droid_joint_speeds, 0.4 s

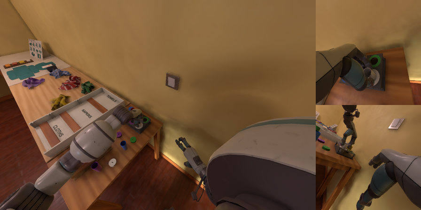R joints -46 -3 14 138 23 -8 -13, 279 -308 73, 57 -10 -82, 80 -14 58, 119, tips 21 -14 152, 30 130 154, 6 130 154. L joints 59 18 -69 100 31 -68 33, 616 -165 88, -1 -1 -100, -77 64 0, 28, tips 22 -34 153, 34 -81 155, 9 -82 154. Torso joints 541. Camera 134 -42 742, 61 -37 -70, -52 -85 0

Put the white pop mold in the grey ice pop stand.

[0.00, 0.00, 0.00, 0.00, 0.00, 0.00, 0.00, 0.00, 0.000, 0.000, 0.000, 0.000, 0.000, 0.000, 0.000, 0.000, 0.000, -0.01, 0.00, 0.00, -0.02, -0.01, 0.02, -0.01, 0.74, -0.004, 0.024, 0.005, 0.001, -0.014, 0.004, 0.000, -0.014, 0.003, 0.000]
